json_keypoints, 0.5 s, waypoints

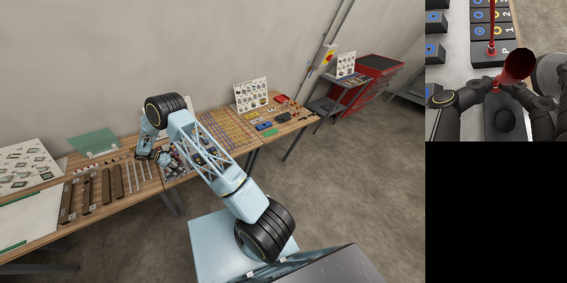R 640 239 942, 1 -68 -73, -100 -4 2, 5, tips 0 -16 175, 30 101 174, 0 13 177, -30 94 176. Base. Head -17 49. Camera 14 180 1836, 63 -20 -75, -30 -96 0
{"arm": {"points": [639.0, 321.0, 1029.9, 653.0, 239.7, 941.8, 627.7, 238.7, 942.3], "thumb": [0.0, -16.0, 174.6], "index": [30.3, 100.5, 174.2], "middle": [0.0, 12.7, 176.8], "ring": [-30.3, 94.4, 175.9]}, "base": [0.0, 0.0, 0.000], "head": [-0.301, 0.850]}

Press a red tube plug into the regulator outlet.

{"arm": {"points": [638.8, 320.0, 1021.9, 650.2, 238.9, 933.6, 630.2, 238.1, 934.1], "thumb": [0.0, 5.5, 164.6], "index": [30.3, 100.3, 174.4], "middle": [0.0, -19.6, 159.6]}, "head": [-0.298, 0.850]}
